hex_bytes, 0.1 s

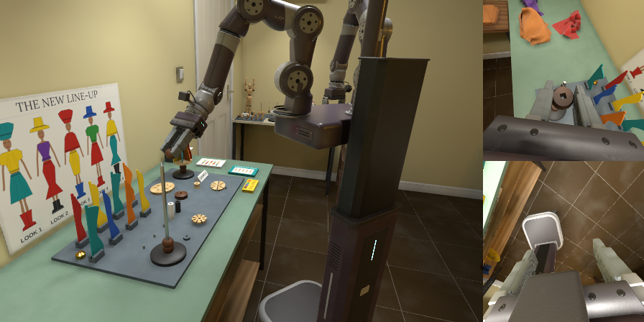R 444 271 1392, 0 100 0, 86 0 51, 94. L -195 267 785, -45 64 -62, -81 0 59, 34. Base. Camera 621, 1 35 94, 100 -2 0

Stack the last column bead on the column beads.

80080080080080080000085680B86E8097F580ABE5800800800
